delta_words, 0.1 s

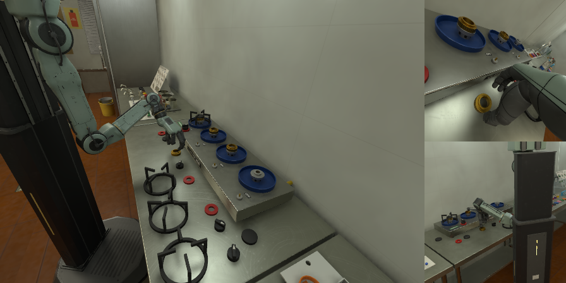R -188 538 921, 0 100 0, 83 0 -56, 69, tips 19 12 149, 31 100 150, 9 100 150, -13 48 80. Base. Camera 603, 2 48 88, 100 -4 0

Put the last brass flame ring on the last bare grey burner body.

R right 1 down 4 away 2 tipaway 0 open 1t500500500m500500500r500500500 B500500500
